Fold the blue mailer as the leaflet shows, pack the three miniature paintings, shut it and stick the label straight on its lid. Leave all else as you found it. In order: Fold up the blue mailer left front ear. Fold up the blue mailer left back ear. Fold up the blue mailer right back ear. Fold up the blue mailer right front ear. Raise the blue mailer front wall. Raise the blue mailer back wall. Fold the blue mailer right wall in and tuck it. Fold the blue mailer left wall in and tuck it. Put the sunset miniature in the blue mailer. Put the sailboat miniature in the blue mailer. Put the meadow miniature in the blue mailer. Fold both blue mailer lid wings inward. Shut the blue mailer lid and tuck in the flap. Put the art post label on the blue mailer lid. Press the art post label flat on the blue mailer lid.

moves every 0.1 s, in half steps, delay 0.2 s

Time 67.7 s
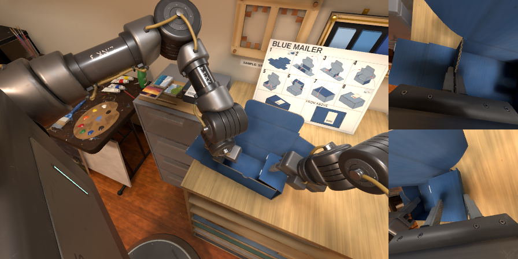C549 R561631316488592538581532450050e582542234 L524644343523591534585499447002e487539358

hold
hold
hold
R498500498
hold
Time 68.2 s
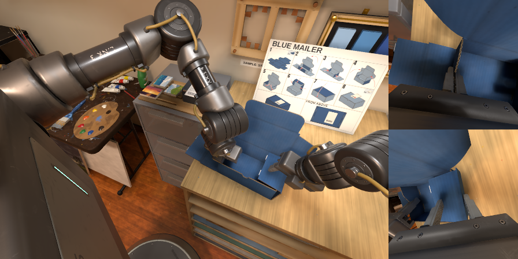C549 R560631316489592538581531450049e582542235 L524644343523591534585499447002e487539358

R498500500
hold
hold
hold
R494508504493500490500 L502502500500500502500
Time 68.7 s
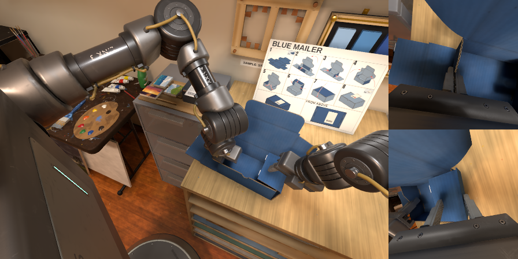C549 R560631316489592538581531450049e582542235 L524644342523591534585499447002e487539358

R490516505487500479500e474480556 L502502500502500502500
R490524507482500473500
R494528504482500471500
R500530502484500473500
R502536498485500477494
